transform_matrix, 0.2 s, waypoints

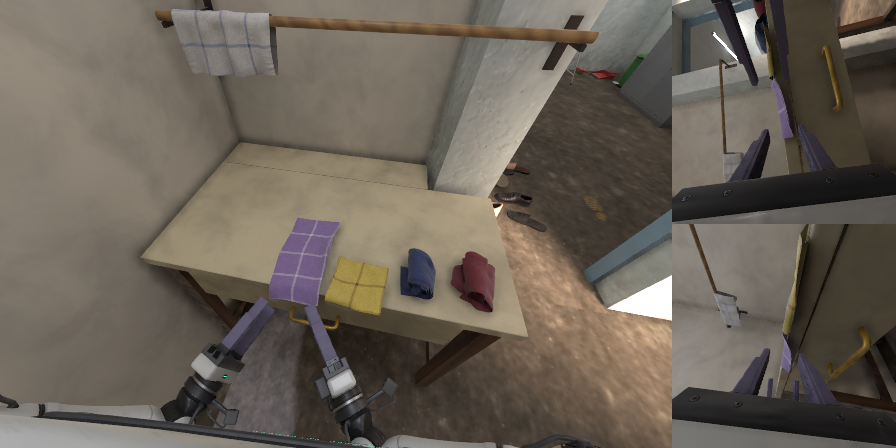R 366 84 781, 86 52 4, 5 0 -100, 52. L 377 201 768, 89 -45 10, 11 -1 -99, 52. Base. Head 6 49. Camera 148 8 1356, 66 7 -75, 10 -100 0
right matrix: 0.515 0.054 0.856 0.366 -0.857 -0.004 0.516 0.084 0.031 -0.999 0.044 0.781; gripper: 0.052
left matrix: -0.453 0.107 0.885 0.377 -0.891 -0.009 -0.455 0.201 -0.040 -0.994 0.099 0.768; gripper: 0.052
base: 0.000 0.000 0.000
head: 0.099 0.850

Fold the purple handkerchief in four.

right matrix: 0.515 0.056 0.856 0.378 -0.857 -0.010 0.516 0.083 0.038 -0.998 0.043 0.780
left matrix: -0.452 0.116 0.884 0.390 -0.891 -0.009 -0.455 0.199 -0.045 -0.993 0.108 0.769
